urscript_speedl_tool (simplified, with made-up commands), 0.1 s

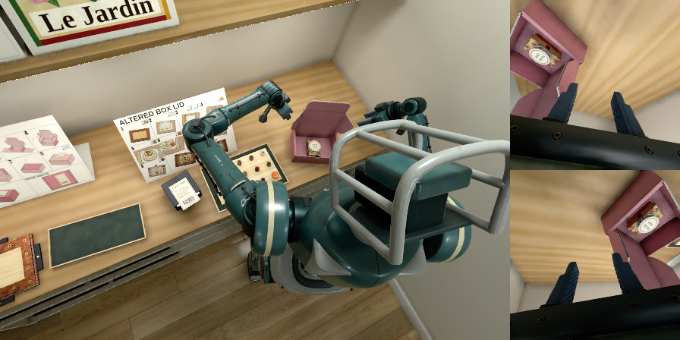R 553 867 632, -39 87 30, -64 -3 -76, 50. L 204 868 647, 40 87 27, -58 2 82, 50. Base. Camera 1063, 9 91 40, 100 -9 0

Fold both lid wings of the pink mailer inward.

right: speedl(in_tool([0.011, -0.019, 0.048, -0.18, -0.14, -0.29]), a=5)
right: rq_move(140)
left: speedl(in_tool([0.016, 0.013, 0.052, 0.17, -0.12, 0.28]), a=5)
left: rq_move(140)
set_base([0.000, 0.000, 0.00])
